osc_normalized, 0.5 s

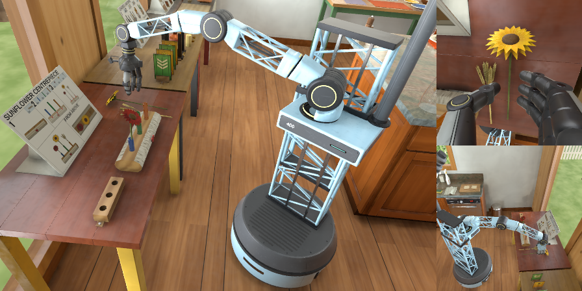R 372 -868 101, 12 7 -99, -79 -60 -14, 35, tips 0 -30 176, 30 28 178, 0 28 178, -30 28 178. Base. Camera 1142 337 881, -61 -48 -63, -66 75 7

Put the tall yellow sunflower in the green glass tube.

[0.008, -0.035, -0.011, 0.023, 0.005, 0.016, 0.53, 0.000, 0.000, 0.000, 0.000, 0.000, 0.000, 0.000, 0.000, 0.000, 0.000, 0.000, 0.000, 0.000, 0.000, 0.000]
